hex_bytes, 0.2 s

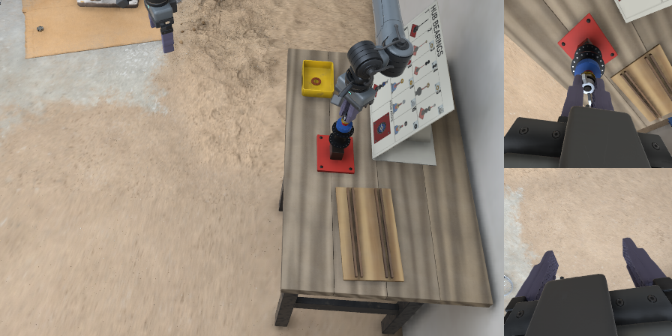R -197 1056 1097, 0 100 0, 42 0 -91, 94. L 311 1135 905, 0 100 0, 61 0 -80, 17. Base. Camera 2153, 4 84 54, 100 -5 0

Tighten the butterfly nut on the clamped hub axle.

80080080080080080000080080080080080080065B800800800
